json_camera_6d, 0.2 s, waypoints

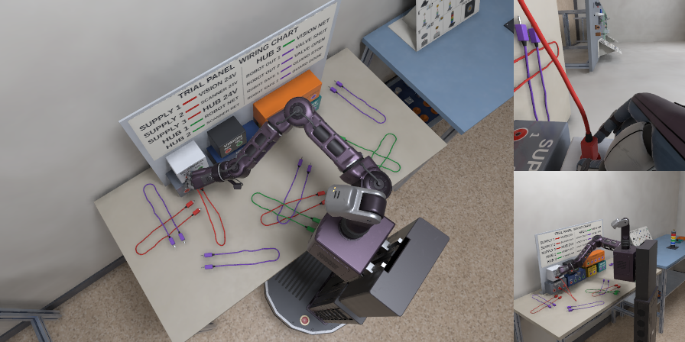R -230 26 1256, -61 -15 78, -72 52 -46, 13, tips 15 22 104, 13 57 105, 6 37 54, -8 36 48, -18 35 44. Base. Camera 1322, -1 -38 -92
{"arm": {"position": [-0.230, 0.026, 1.256], "rotation": [0.338, 0.839, 0.427, -0.717, 0.524, -0.460], "gripper": 0.013, "thumb": [0.015, 0.022, 0.104], "index": [0.013, 0.057, 0.105], "middle": [0.006, 0.037, 0.054], "ring": [-0.008, 0.036, 0.048], "little": [-0.018, 0.035, 0.044]}, "base": [0.000, 0.000, 0.000]}

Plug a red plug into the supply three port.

{"arm": {"position": [-0.221, 0.026, 1.242], "rotation": [0.337, 0.838, 0.429, -0.717, 0.524, -0.460], "gripper": 0.017, "thumb": [0.014, 0.019, 0.104], "index": [0.013, 0.060, 0.105], "middle": [0.006, 0.036, 0.060], "ring": [-0.008, 0.034, 0.053], "little": [-0.018, 0.034, 0.048]}, "base": [0.000, 0.000, 0.000]}
